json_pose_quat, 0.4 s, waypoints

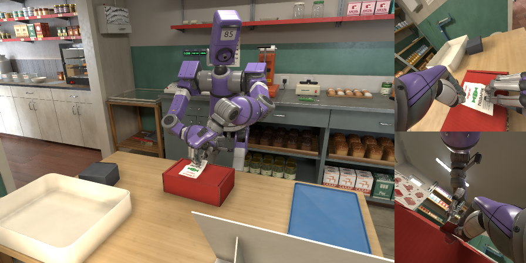R 617 42 109, 89 -13 -44, 43 -7 90, 0, tips 16 40 124, 21 49 125, 4 52 125, -12 46 121. L 682 62 141, -7 -5 -100, -61 79 0, 0, tips 15 -41 124, 21 -51 126, 4 -49 125, -13 -51 122. Base. Camera 1509 365 580, -88 -32 -34, -33 94 -3
{"right": {"position": [0.617, 0.042, 0.109], "rotation": [0.400, 0.643, 0.553, 0.347], "gripper": 0.000, "thumb": [0.016, 0.040, 0.124], "index": [0.021, 0.049, 0.125], "middle": [0.004, 0.052, 0.125], "ring": [-0.012, 0.046, 0.121]}, "left": {"position": [0.682, 0.062, 0.141], "rotation": [0.042, 0.321, -0.946, 0.012], "gripper": 0.000, "thumb": [0.015, -0.041, 0.124], "index": [0.021, -0.051, 0.126], "middle": [0.004, -0.049, 0.125], "ring": [-0.013, -0.051, 0.122]}, "base": [0.000, 0.000, 0.000]}

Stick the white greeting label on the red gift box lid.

{"right": {"position": [0.617, 0.042, 0.108], "rotation": [0.400, 0.644, 0.553, 0.346], "thumb": [0.017, 0.056, 0.117], "index": [0.020, 0.045, 0.123], "middle": [0.004, 0.048, 0.123]}, "left": {"position": [0.679, 0.032, 0.100], "rotation": [0.042, 0.321, -0.946, 0.013], "thumb": [0.015, -0.044, 0.124], "index": [0.020, -0.049, 0.125], "middle": [0.004, -0.050, 0.125]}}
